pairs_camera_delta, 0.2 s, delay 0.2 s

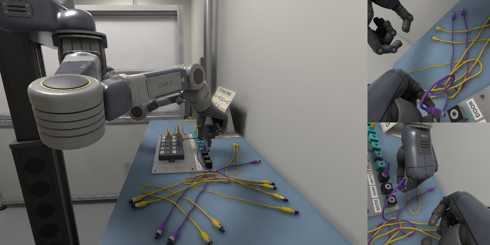R 83 55 665, 2 96 27, 70 -21 69, 10, tips 18 29 106, 18 65 108, 7 43 75, -10 40 66, -21 39 60. L 100 78 808, 13 96 25, -14 -24 96, 1, tips 16 -36 124, 16 -59 125, 7 -45 63, -10 -42 56, -22 -41 51. Base. Camera 405, -1 -96 -26

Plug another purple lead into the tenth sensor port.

R: position x=-5 y=+4 z=-10 rotation rx=-0.2 ry=-0.4 rz=+0.2 grip=+1 index index_x=+0 index_y=+0 index_z=+0 middle middle_x=+0 middle_y=+0 middle_z=+0 ring ring_x=+0 ring_y=+0 ring_z=+0 little little_x=+0 little_y=+0 little_z=+0 | L: position x=-1 y=+34 z=+4 rotation rx=-0.5 ry=-0.9 rz=+0.9 grip=-1 thumb thumb_x=+3 thumb_y=-25 thumb_z=-11 index index_x=+4 index_y=+23 index_z=-11 middle middle_x=+0 middle_y=+0 middle_z=+0 ring ring_x=+0 ring_y=+0 ring_z=+0 little little_x=+0 little_y=+0 little_z=+0 | base forward=+0 left=+0 turn_left=+0.0
